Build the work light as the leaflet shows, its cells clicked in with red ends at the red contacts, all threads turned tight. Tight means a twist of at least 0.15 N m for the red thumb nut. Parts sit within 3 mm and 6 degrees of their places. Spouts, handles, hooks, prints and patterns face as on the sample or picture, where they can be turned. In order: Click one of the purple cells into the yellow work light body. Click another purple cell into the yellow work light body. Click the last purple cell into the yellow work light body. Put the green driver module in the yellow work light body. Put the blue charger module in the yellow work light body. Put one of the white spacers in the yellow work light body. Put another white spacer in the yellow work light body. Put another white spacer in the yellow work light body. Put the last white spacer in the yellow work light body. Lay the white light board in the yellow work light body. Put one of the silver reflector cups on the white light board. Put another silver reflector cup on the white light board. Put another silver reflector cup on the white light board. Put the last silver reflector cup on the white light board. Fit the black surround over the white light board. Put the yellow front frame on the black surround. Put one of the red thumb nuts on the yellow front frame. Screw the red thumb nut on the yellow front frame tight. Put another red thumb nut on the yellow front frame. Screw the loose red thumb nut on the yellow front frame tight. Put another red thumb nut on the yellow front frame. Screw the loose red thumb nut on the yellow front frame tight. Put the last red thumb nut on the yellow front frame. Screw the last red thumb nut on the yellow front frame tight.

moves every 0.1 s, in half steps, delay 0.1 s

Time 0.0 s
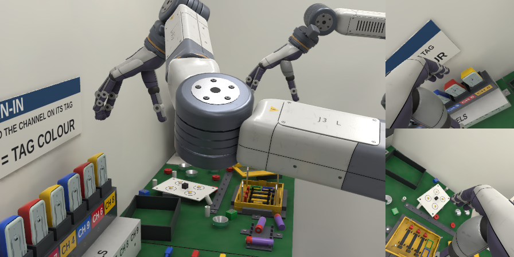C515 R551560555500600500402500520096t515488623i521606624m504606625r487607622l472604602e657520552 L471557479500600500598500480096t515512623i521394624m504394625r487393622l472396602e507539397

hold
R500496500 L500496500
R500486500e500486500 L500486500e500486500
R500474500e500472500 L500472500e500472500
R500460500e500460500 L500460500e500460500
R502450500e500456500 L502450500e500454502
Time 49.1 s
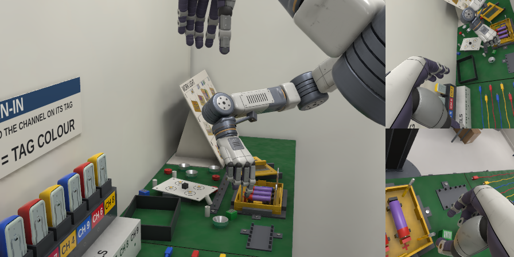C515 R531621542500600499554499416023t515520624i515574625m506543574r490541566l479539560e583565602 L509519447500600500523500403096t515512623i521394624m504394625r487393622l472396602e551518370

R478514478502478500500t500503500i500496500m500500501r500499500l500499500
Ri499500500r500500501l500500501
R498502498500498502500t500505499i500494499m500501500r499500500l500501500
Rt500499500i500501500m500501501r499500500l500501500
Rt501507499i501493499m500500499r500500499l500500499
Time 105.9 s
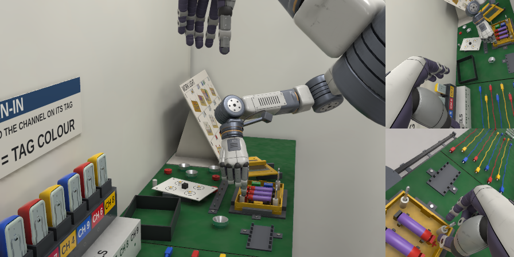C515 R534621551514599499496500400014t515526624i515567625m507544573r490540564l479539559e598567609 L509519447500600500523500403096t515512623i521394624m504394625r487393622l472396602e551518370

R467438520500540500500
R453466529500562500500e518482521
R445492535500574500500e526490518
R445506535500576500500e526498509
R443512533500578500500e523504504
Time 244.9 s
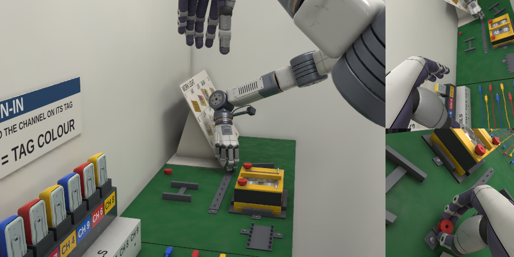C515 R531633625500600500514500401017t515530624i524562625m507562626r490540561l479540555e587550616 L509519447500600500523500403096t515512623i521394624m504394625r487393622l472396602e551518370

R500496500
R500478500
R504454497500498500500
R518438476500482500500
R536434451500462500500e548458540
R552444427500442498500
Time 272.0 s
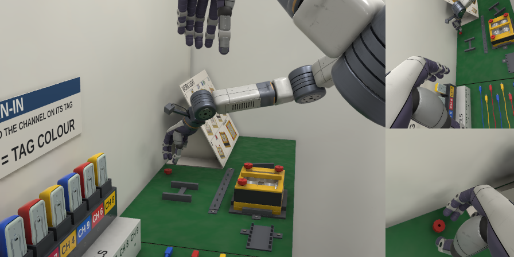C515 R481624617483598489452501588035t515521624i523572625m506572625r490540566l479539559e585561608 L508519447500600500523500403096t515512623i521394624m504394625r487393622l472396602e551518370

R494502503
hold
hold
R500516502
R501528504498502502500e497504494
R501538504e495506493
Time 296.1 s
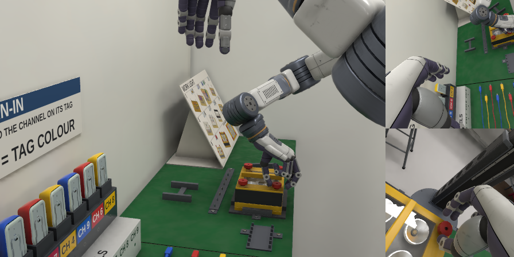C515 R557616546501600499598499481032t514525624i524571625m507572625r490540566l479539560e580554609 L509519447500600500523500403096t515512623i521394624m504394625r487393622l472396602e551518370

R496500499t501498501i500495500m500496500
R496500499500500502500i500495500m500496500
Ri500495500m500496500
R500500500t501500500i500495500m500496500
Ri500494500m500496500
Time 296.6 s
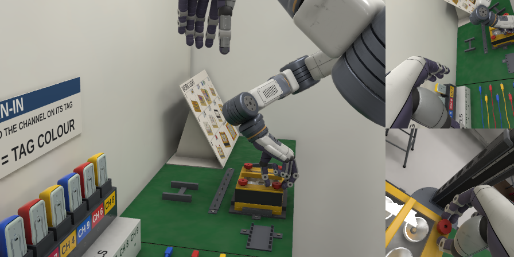C515 R556616546500600499598500480027t514523625i524563626m507566625r490540566l479539560e579554609 L509519447500600500523500403096t515512623i521394624m504394625r487393622l472396602e551518370

Ri499500500m500496501
Rm500496500
Rm500495500
Rm500494500
Rt500502500i500498500m500499500
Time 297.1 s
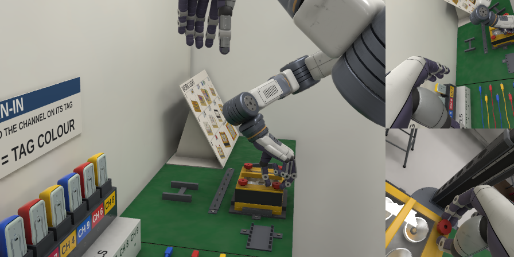C515 R556616546500600499598500480024t515523624i523563626m507560626r490540566l479539560e579554609 L509519447500600500523500403096t515512623i521394624m504394625r487393622l472396602e551518370

R500500500500508500500t500508499i500495499m500497498r500500499l500500499
R500502500500542502500t501517496i499491497m499494496r500500497l501500497
R498502500500578500500t502524492i498488495m499489494
R500500502500598500500t502519494i498490496m499491496r500500497l501501497
R500498500500600500500t505519495i498489497m499490496r500500497l501501497e576486547
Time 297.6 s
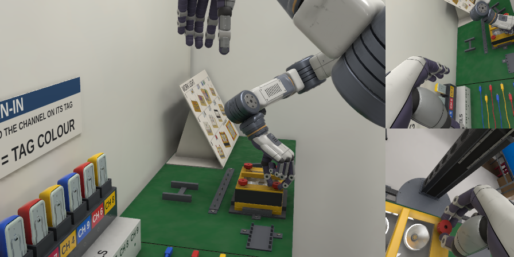C515 R556617546500600500585500448014t512530623i523560625m506558624r490540563l479539557e585554612 L509519447500600500523500403096t515512623i521394624m504394625r487393622l472396602e551518370

R500498500500600500500t507521493i498488496m499488495
R500500500500602500500t509523492r500500497l500500498
R500500500498602500500t510523492m500487494l500500498
R502498500498592502500t512523492r500501497l500500498
R502498500498560502500
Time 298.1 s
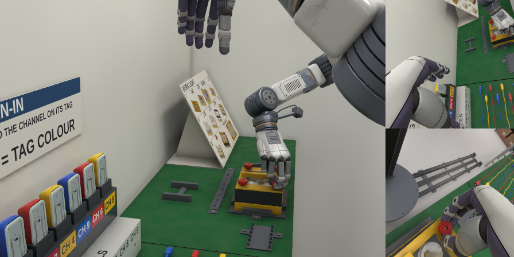C515 R556617546500600500516500401013t508530623i523558625m506558625r490540559l479540553e604550623 L509519447500600500523500403096t515512623i521394624m504394625r487393622l472396602e551518370

Rt515523492m499486493r500501498l500501498
hold
Rt517523492r499501499
hold
Rt519523492r499501499l500501499
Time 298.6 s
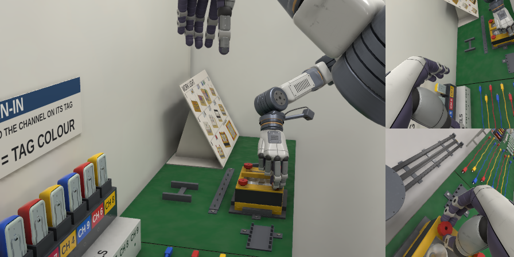C515 R556617546499600500498500400013t507530623i524557624m507558625r490542557l479541551e610549625 L508519447500600500523500403096t515512623i521394624m504394625r487393622l472396602e551518370

Rt514517495i498493497m498489495r500501499l500501500
Rt504505499i500498499m499497499r501500500l500500501
Rt499499500i500501500m500501500r500499501l500499501
Rt500497500i500504500m501504500
Rt501495500i500507500m501506499
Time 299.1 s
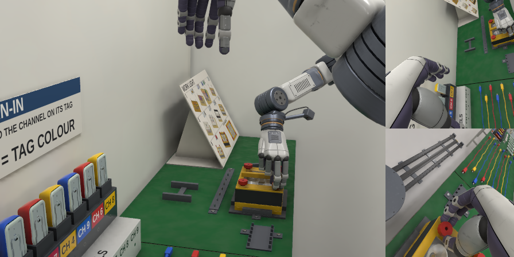C515 R556616546499600500498500400016t505528623i524558625m507560626r490542557l478541552e610548625 L509519447500600500523500403096t515512623i521394624m504394625r487393622l472396602e551518370

Rt506494501i500510501m500510500r500499504l501499503
Rt509495501i500507501m499507500
Rt507500501m499503500
Rr500501504l500500502
Rt501503500
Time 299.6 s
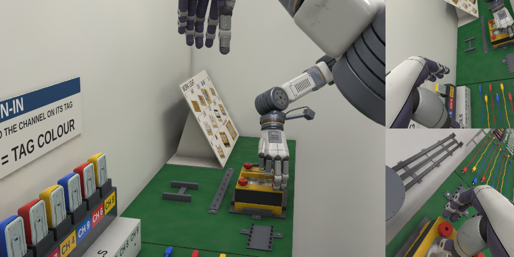C515 R556616546499600500498500400031t514523624i524568625m507569625r490541561l478540555e610548625 L509519447500600500523500403096t515512623i521394624m504394625r487393622l472396602e551518370

Rr500501503l500500502
Rr500500502
Rl501500502
Rt500499500i500502500m500502500r500499501
R500490500t500487500i500514500m500513500r500499501l500500502
R500472500t500483500i500517500m500516500
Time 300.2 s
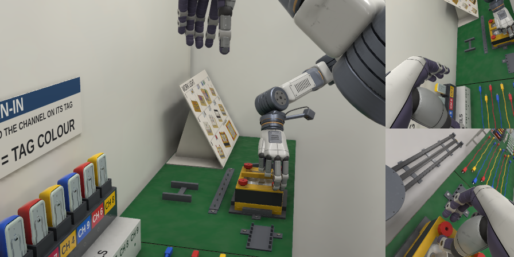C515 R556616546499600500498500400031t515524624i524570625m507570625r490541565l479539558e610548625 L509519447500600500523500403096t515512623i521394624m504394625r487393622l472396602e551518370

R500448500l500500501
R500428500
R500416500
R500416500e494464513
R500430500
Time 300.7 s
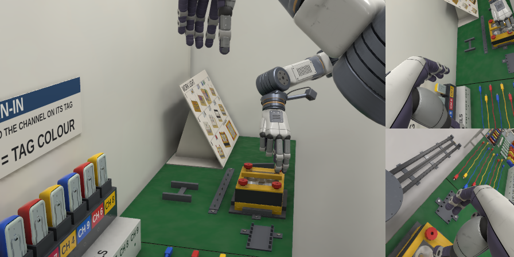C515 R556601546499600500498500400063t514508624i524585625m507585625r490540566l478539559e611543627 L509519447500600500523500403096t515512623i521394624m504394625r487393622l472396602e551518370

R500448500
R500472500
R500488500
hold
hold
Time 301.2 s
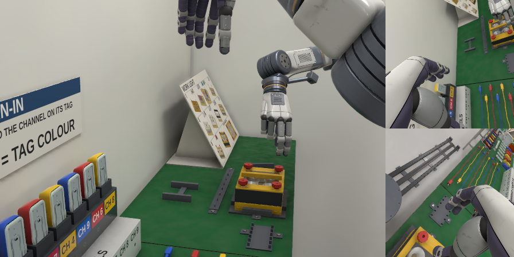C515 R556591546499600500498500400063t514507624i524585625m507585625r490540566l478539559e610539629 L509519447500600500523500403096t515512623i521394624m504394625r487393622l472396602e551518370

hold
hold
hold
hold
hold
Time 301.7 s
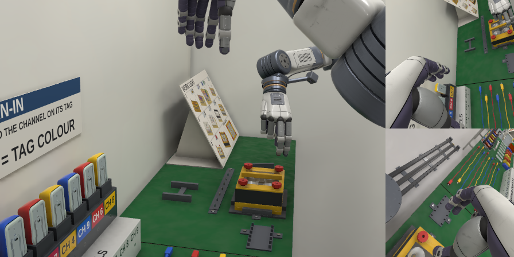C515 R556591546499600500498500400063t514507624i524585625m507585625r490540566l478539559e610539629 L509519447500600500523500403096t515512623i521394624m504394625r487393622l472396602e551518370

hold
hold
hold
hold
hold
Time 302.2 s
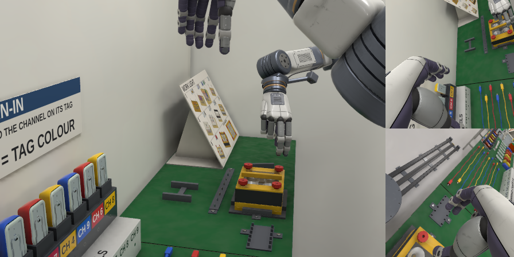C515 R556591546499600500498500400063t514507624i524585625m507585625r490540566l478539559e610539629 L509519447500600500523500403096t515512623i521394624m504394625r487393622l472396602e551518370

done
